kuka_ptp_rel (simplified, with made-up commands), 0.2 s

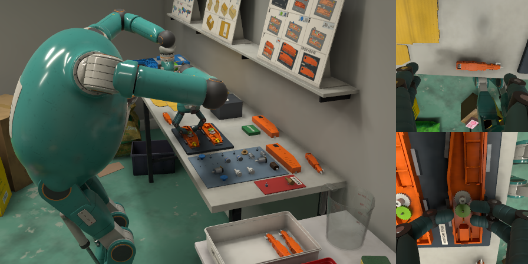R joints 91 30 -75 106 74 -89 -86, 387 20 20, 1 -1 -100, -100 0 -1, 21, tips 0 -20 129, 12 19 131, -12 19 130. L joints 87 90 -70 132 -88 80 -26, 368 273 106, -1 0 -100, 0 -100 0, 126, tips 0 75 145, 12 -74 147, -12 -74 147. Torso joints 431. Base. Camera -22 -1415 661, 27 88 -39, 95 -30 -2

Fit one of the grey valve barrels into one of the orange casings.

R: PTP_REL {A1 0.38, A2 0.15, A3 0.37, A4 0.28, A5 0.50, A6 -0.38, A7 0.14}
R: GRIP(21.7)
